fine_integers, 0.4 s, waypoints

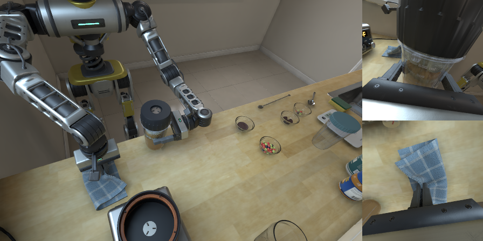R 594 -90 52, 0 0 -100, 5 -100 0, 3. L 526 107 84, -12 -98 -14, -99 12 0, 86. Camera 929 -55 633, -56 38 -74, 45 89 12
59353,-8977,5245,31371,719,-18,276,52561,10720,8382,12131,-13723,10561,8561

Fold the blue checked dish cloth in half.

59359,-9337,5822,31377,711,-11,172,52540,10722,8497,12114,-13700,10573,7631
